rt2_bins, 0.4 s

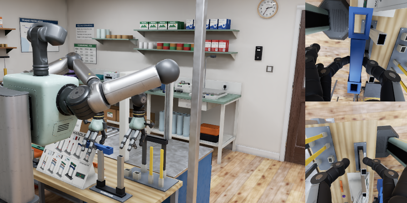R 395 -259 307, 0 0 -100, -100 -2 0, 26, tips 0 -23 145, 23 102 129, 0 21 147, -23 103 129. L 312 -63 279, -3 0 -100, 100 0 -3, 18, tips 0 19 144, 23 -79 145, 0 -16 146, -23 -78 145. Base. Camera -731 -1112 814, 81 55 -20, 57 -82 2

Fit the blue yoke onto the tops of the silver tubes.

0 131 128 127 128 129 128 202 128 128 128 128 128 128 128 128 128 128 128 128 131 128 127 128 129 128 248 128 128 128 128 128 128 128 128 128 128 128 128 131 129 128
